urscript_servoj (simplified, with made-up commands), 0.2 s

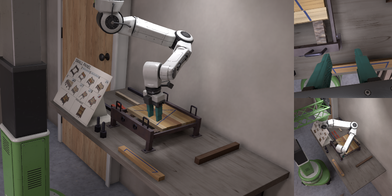R joints 22 78 110 123 -63 -89 28, 400 -304 194, 18 0 -98, 4 -100 0, 45. Torso joints 599. Base. Camera -605 -1427 842, 60 72 -35, 78 -62 8
servoj([0.3821, 1.3628, 1.9279, 2.1548, -1.1078, -1.5550, 0.4828])
rq_move(133)
set_torso([0.599])
set_base([0.000, 0.000, 0.0000])

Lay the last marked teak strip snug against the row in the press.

servoj([0.4584, 1.3578, 1.9375, 2.0804, -1.1285, -1.4960, 0.7457])
